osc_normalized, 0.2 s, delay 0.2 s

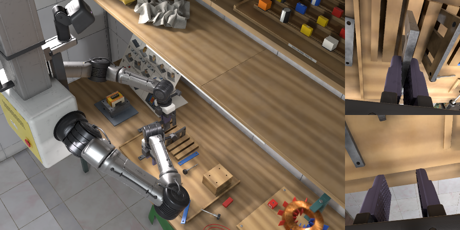R 327 -269 111, 0 0 -100, -6 -100 0, 36. L 518 -144 122, 0 -13 -99, -6 -99 13, 8. Base. Camera -344 -1048 1544, 47 47 -74, 73 -68 3

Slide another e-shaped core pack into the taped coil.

[-0.029, 0.196, -0.115, 0.000, 0.000, 0.000, 0.23, -0.037, 0.289, 0.045, -0.185, -0.001, 0.002, 1.00, 0.000, 0.000, 0.000]
